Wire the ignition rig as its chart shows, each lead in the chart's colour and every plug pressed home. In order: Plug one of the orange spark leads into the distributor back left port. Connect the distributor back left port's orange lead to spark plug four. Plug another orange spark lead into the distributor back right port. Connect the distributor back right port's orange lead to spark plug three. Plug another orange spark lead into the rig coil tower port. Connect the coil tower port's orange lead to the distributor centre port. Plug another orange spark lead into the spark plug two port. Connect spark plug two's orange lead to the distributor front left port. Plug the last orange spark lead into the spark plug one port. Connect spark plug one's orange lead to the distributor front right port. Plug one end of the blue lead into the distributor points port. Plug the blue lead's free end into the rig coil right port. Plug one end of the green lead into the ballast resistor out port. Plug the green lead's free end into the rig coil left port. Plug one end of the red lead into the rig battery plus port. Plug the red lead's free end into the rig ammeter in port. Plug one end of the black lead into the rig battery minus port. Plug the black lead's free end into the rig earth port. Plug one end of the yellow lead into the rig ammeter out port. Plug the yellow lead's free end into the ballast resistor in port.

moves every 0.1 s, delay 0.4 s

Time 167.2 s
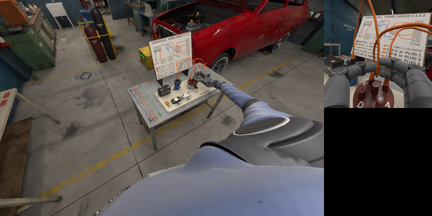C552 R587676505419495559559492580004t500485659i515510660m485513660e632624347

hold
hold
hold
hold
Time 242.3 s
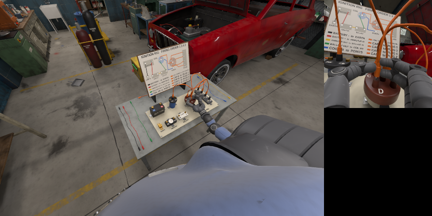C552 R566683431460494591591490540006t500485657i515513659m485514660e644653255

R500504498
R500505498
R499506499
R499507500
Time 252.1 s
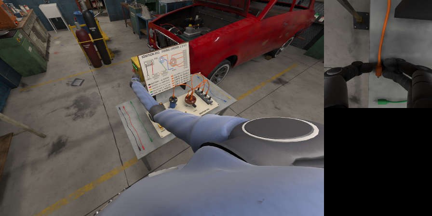C552 R439722468500600500551501414021t500478656i515522658m485521658e494642352

Rt500503500i500496500m500496500
Rt500503500i500497500m500496500
Rt500504500i500497501m500496500
Rt500504499i500496500m500495500
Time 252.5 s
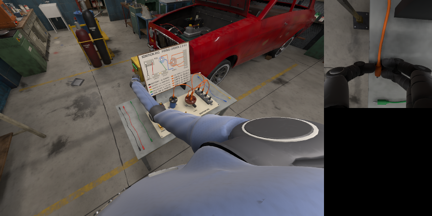C552 R439722468500600500551500414012t500483655i515517657m485518657e494642351

Rt500505499
Ri500496499m500495499
Rt500505498i500495499m500494498
Rt500505498
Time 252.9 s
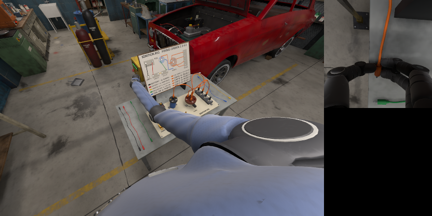C552 R439722467500600500551500414008t500485656i515515658m485516658e494642351

hold
hold
hold
hold
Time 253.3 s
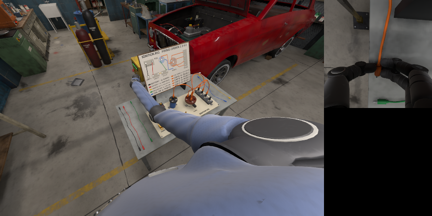C552 R439722468500600500551500414008t500485656i515514658m485515658e494642351

R501487498500499499500t500510496i500492497m500491497
R501472498501497497500t500513493i500489495m500488495
R500453500503494494500t500514492i500488494m500487494
R500442499504490492500
R499436498505488490500t500514492m500487494
R499435498505486489500
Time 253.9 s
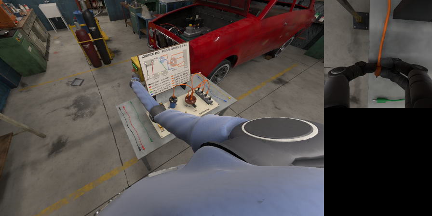C552 R439719467501600500552500414007t500486657i515514659m485515659e495643351

R498437498506486489500i500488494
R498437497507485489500
R498440494507484489500e521489519
R498439493508484490500
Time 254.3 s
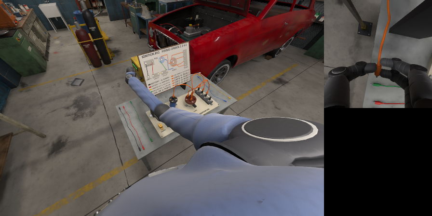C552 R439697466512599508563499423006t500486657i515514659m485515659e502643354

R498441491509484491500
R498440490510483491500
R497441489510482491500
R497443488511482491500
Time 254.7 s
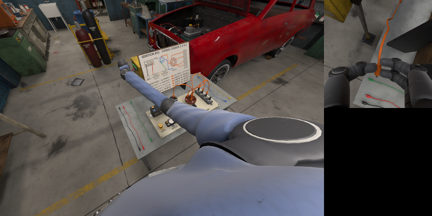C552 R438672465524594523578495438006t500486657i515514659m485515660e513640362

R497445486512482492500
R498445485513481494500
R498447482513480495500e527492510
R497447480514480495500e529492509
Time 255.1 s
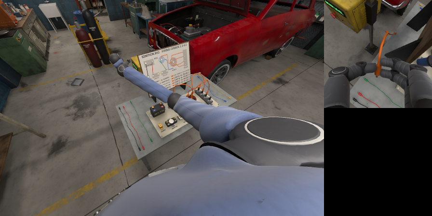C552 R437648461528586544591492458006t500486657i515514659m485515660e524634370

R496449477515479496500
R497451475515479498500
R497455471515478500500
R496458468515478501500
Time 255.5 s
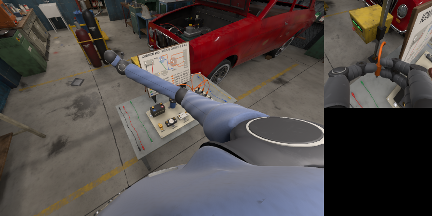C552 R436627455520573565598489483006t500486657i515514659m485515660e536629376

R496463464514477502500
R495466461514477503500
R495470458514477504500
R495475455514477505500i500488494m500486493
